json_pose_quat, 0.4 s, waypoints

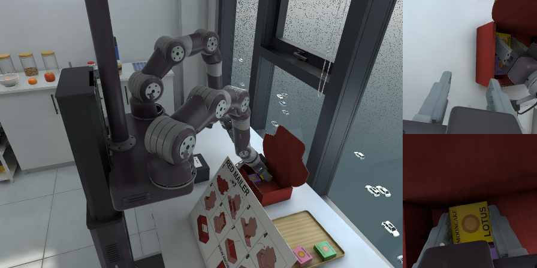R 542 44 28, 59 0 -81, 0 -100 0, 51. L 462 198 134, 34 -43 -84, -15 -90 40, 50. Base. Camera -59 -753 838, 29 80 -53, 94 -33 1
{"right": {"position": [0.542, 0.044, 0.028], "rotation": [0.001, 0.950, -0.002, 0.312], "gripper": 0.051}, "left": {"position": [0.462, 0.198, 0.134], "rotation": [0.215, 0.958, -0.038, 0.185], "gripper": 0.050}, "base": [0.000, 0.000, 0.000]}

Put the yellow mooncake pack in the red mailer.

{"right": {"position": [0.543, 0.043, 0.027], "rotation": [0.000, 0.950, -0.002, 0.313], "gripper": 0.040}, "left": {"position": [0.463, 0.198, 0.134]}}
